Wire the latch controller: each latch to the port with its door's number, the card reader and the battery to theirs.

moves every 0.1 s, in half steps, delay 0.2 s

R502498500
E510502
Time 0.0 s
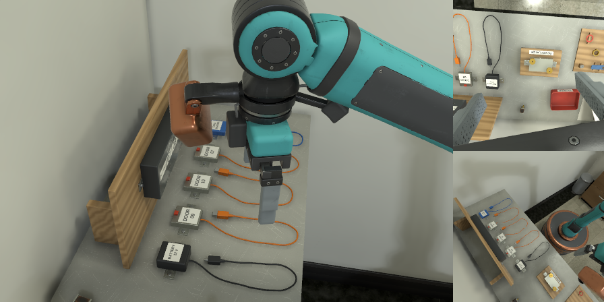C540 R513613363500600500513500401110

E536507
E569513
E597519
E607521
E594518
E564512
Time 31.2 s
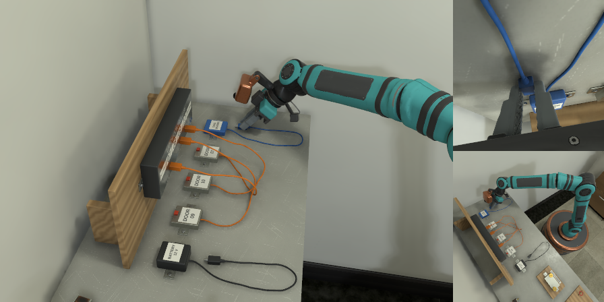C540 R515711533437577507489500401016

R499366490500502502500
R491362477500504502500
R478376452
R464402422500504500500
R450440396500504500500
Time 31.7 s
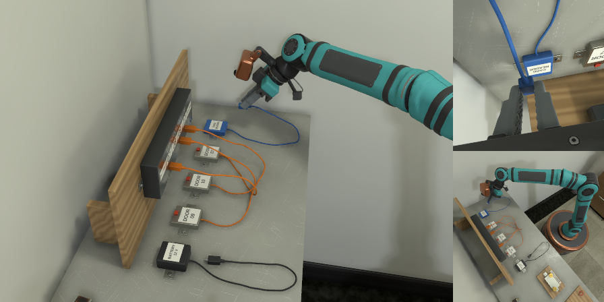C540 R514689532437577508488500401016

R441470379500504500500
R434494378
R424512386498502500500
R421522411
R424528445
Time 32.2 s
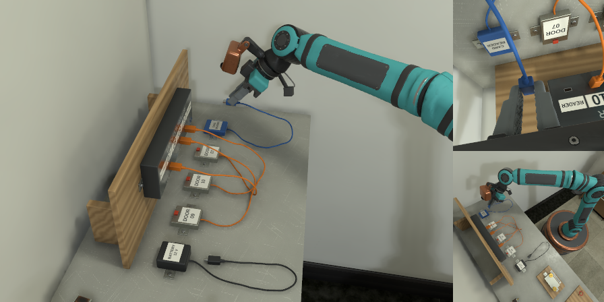C540 R504676512437577510485500401016

R443522475
R468514493500500502500
hold
hold
hold
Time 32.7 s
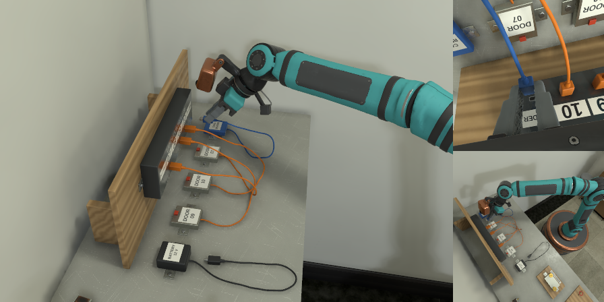C540 R489682500437577510484499401016

hold
R488496502
R476496504500502498500
R468496505
R470498505
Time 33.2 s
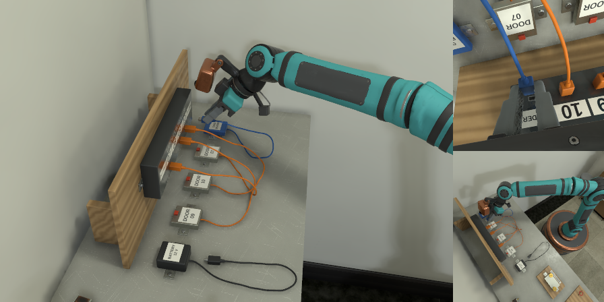C540 R488681500437577510484500401016

R476496502
R480496501
R482496501
R482498501
R480498503
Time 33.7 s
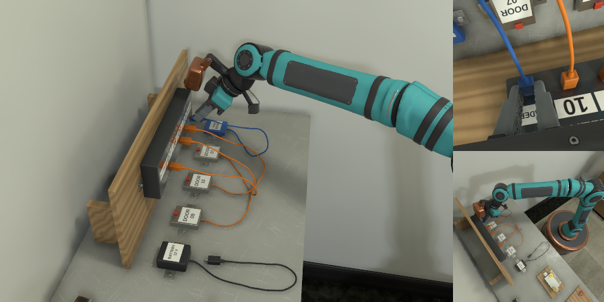C540 R482681502438578510483499401016

R480498503
R482498503503500504500
R488498502
hold
hold
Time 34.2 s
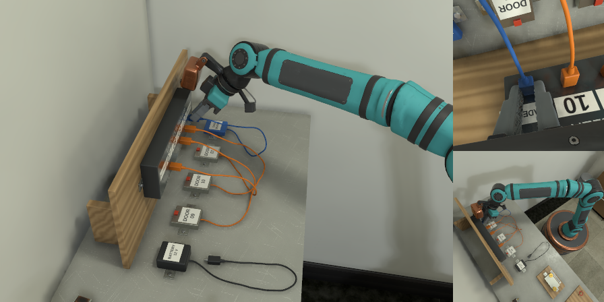C540 R480681502439579510483499401016

R496498501
R504498499
hold
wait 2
R502498498500500500510
hold
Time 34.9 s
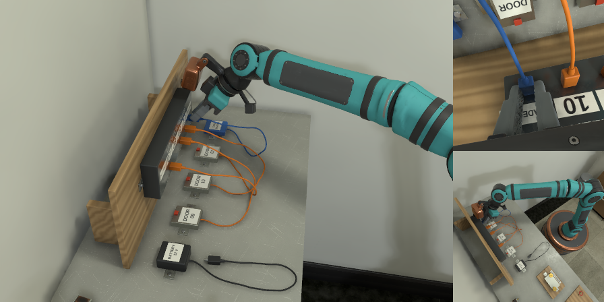C540 R480681502438578511483500401016

hold
hold
hold
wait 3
R515488495
R537476490
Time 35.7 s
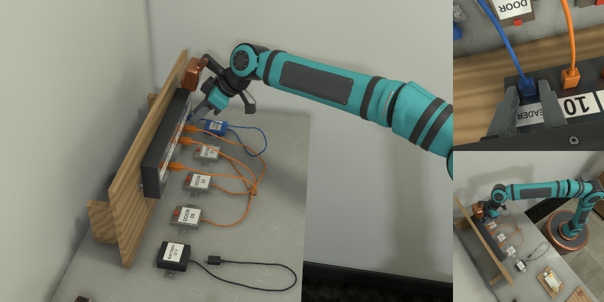C540 R480682502438578511483500401026

R560466470
R575462439
R569472407
R553484383500498500500
R537498372500496500500
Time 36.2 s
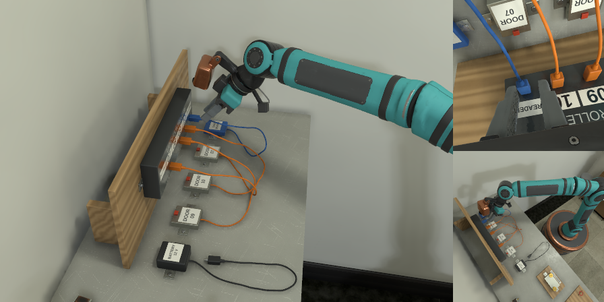C540 R490677496438578511483500401026

R524506366
R520508363500496498500
R519508361500496498500
R519510363500494498500
R518510364498494500500
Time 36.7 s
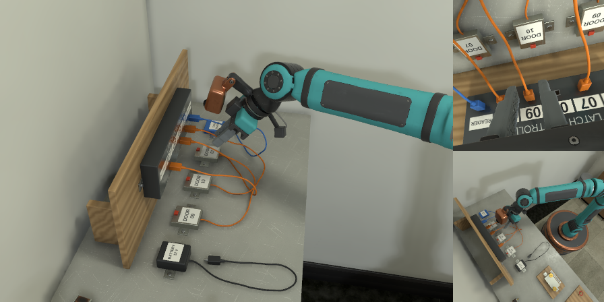C540 R497677469438578510485501401026

R519510364498494500500
R518510362
R519510363500496500500
R518510363500496500500
R519518367500494500500
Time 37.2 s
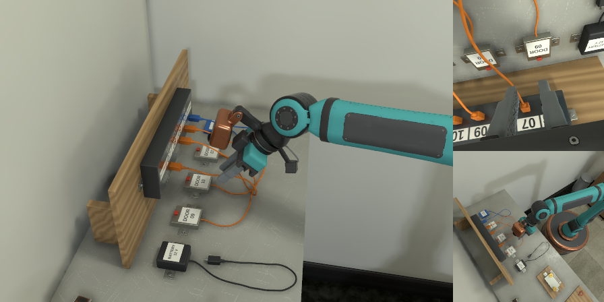C540 R500680440438578507488500401026

R518530369498494498500
R517554386
R512580411498496498500
R509592441
R505588469
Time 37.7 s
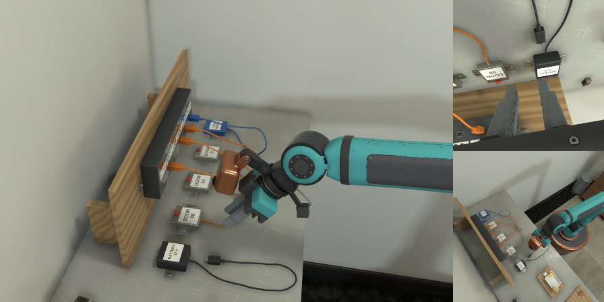C540 R503687413438578505491500400026

R503564488
R504534498
R502510500
hold
hold
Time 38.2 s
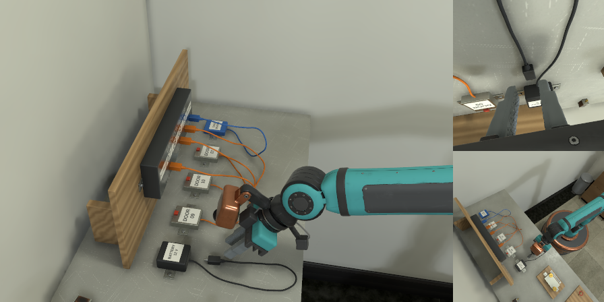C540 R504702407438579504492500400026

hold
R484516499500498502500
R466534499
R458546499
R464540500
R478528501
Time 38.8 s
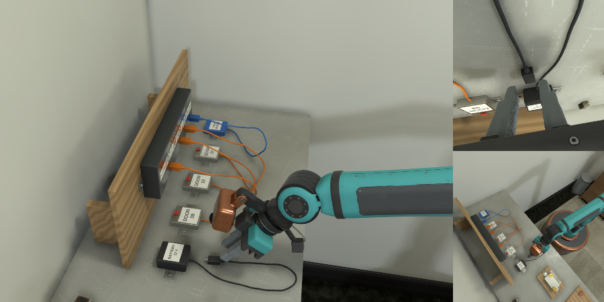C540 R501706407438578504493500400026

R486518501
hold
hold
hold
hold
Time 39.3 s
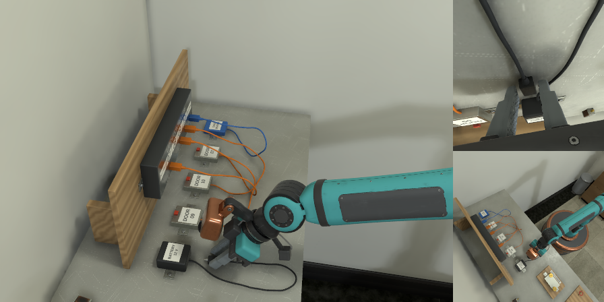C540 R496711408438578504493500400026

R502498500502498500474
hold
hold
hold
R502484498
R502458498
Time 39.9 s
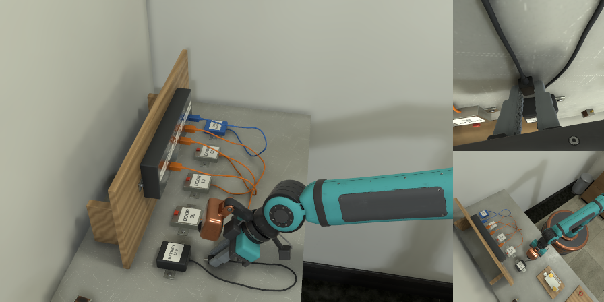C540 R496711408438578504494500400016

R502424500500502502500
R502396500500504502500
R500378504500506500500
R499372510500508500500
R492378531500508500500
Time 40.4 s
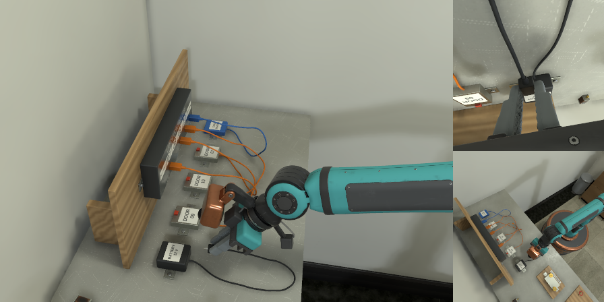C540 R496699408437578505493500400016

R485396560500508500500
R475426589500508500500
R466460610500508500500
R458490616
R446510610500506502500
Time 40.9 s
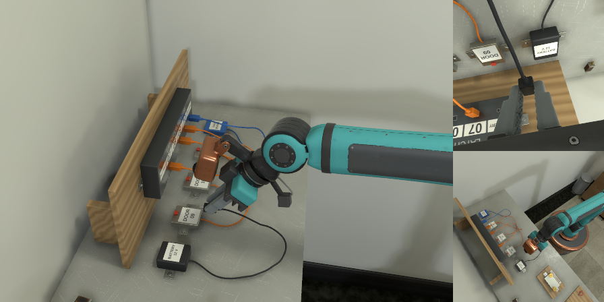C540 R493677418438578508487500401016

R442522587
R440526557
R454522529
hold
R492504501
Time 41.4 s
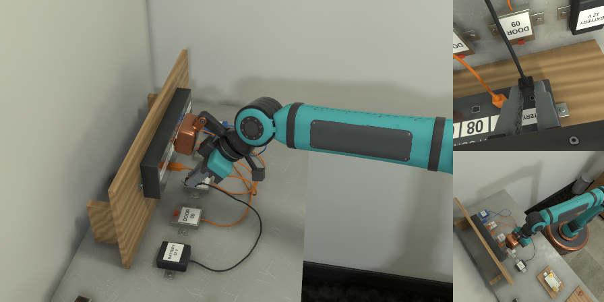C540 R481680438438578510484500401016

R502496498
hold
hold
hold
R488496500502502500500
R476496502
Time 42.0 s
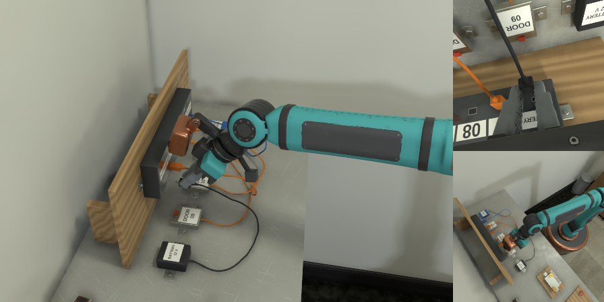C540 R479682439438578510484500401016

R468498503
R470498505
R476498504
R480494501500500500500
R482496501
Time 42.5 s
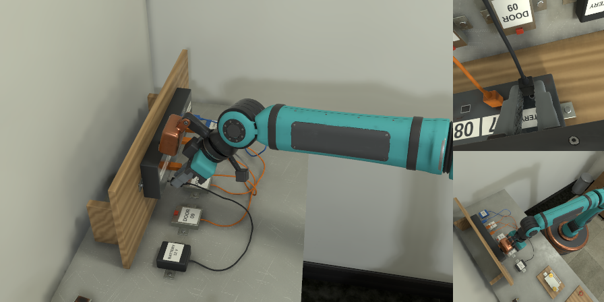C540 R473682440438578511483501401016

R482498503
R482498503
R480498503
hold
hold
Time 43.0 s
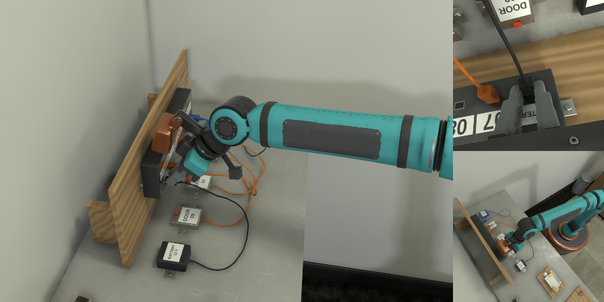C540 R470682440440579510484500401016

hold
R498498500
R504498499
R506498499
hold
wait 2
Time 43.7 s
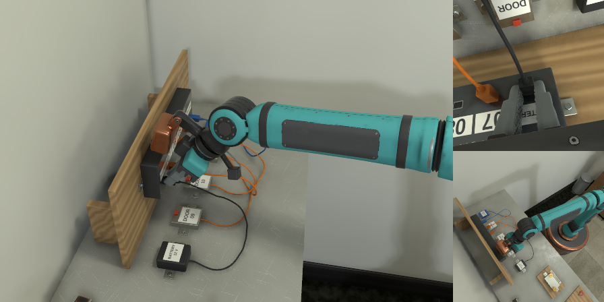C540 R470682440439578511484500401016

R504498497500500500518
hold
hold
hold
R506494497
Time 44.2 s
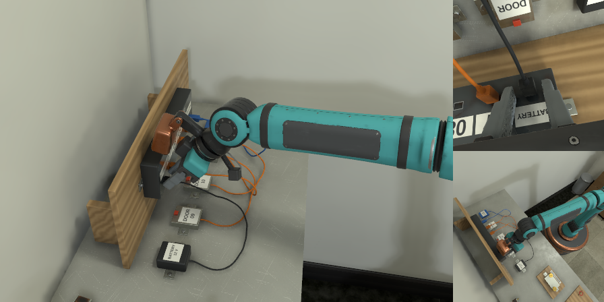C540 R470682440438578511483500401034

R522486496
R542474495
R569460501
R587452510
R598450526
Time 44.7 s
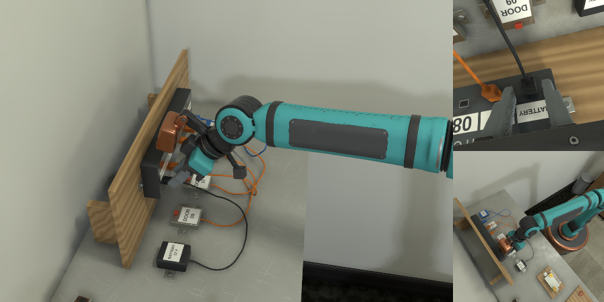C540 R474680440438578511483500401034

R598452538
R594460551
R587464556
R573470551
R557474539
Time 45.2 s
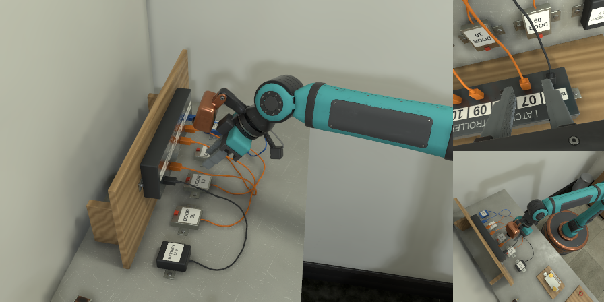C540 R493671447438578510484500401034

R534484523
hold
hold
hold
hold
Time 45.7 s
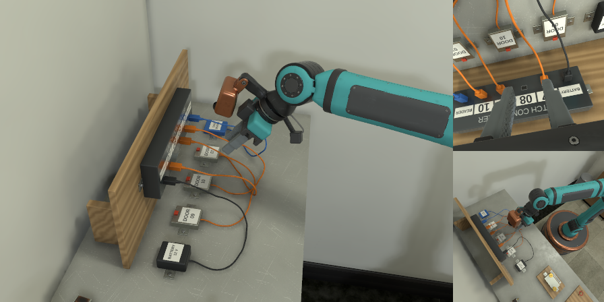C540 R502667454438578510484500401034

hold
hold
hold
hold
hold
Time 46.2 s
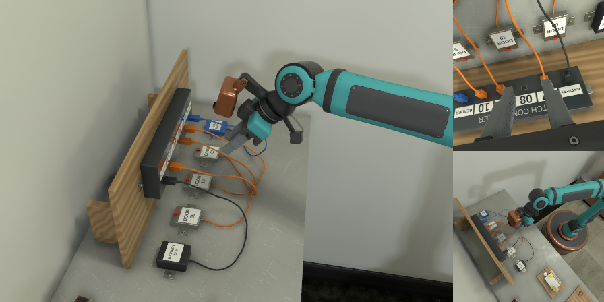C540 R502667454438578511483500401034

hold
hold
hold
hold
hold
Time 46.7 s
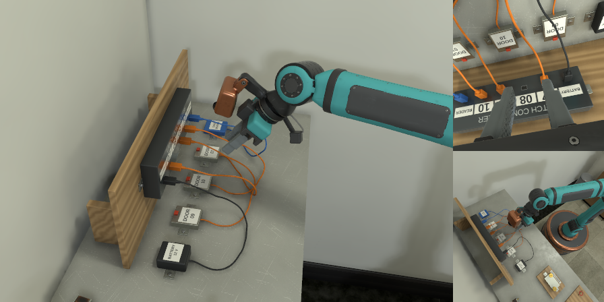C540 R502667454438578511483500401034

done
